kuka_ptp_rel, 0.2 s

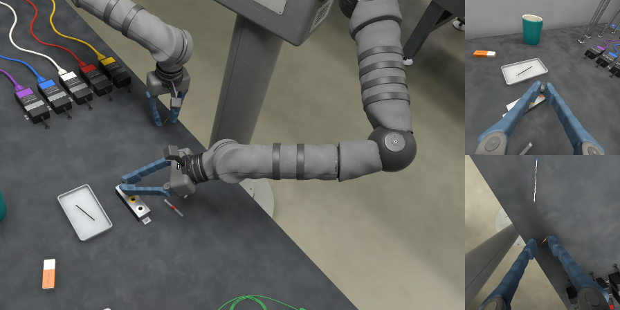R joints 76 27 -103 122 -140 97 10, 352 -53 815, 0 0 -100, 85 -52 0, 25. L joints 61 43 -92 101 -143 17 -158, 590 28 847, 50 -71 -50, -82 -57 0, 6. Camera 1015 421 1732, -58 -23 -78, -55 82 17

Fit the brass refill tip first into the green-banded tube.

R: PTP_REL {A1 0.67, A2 -0.47, A3 -0.72, A4 -0.09, A5 0.60, A6 -0.63, A7 -3.17}
R: GRIP(25.0)
L: GRIP(3.9)
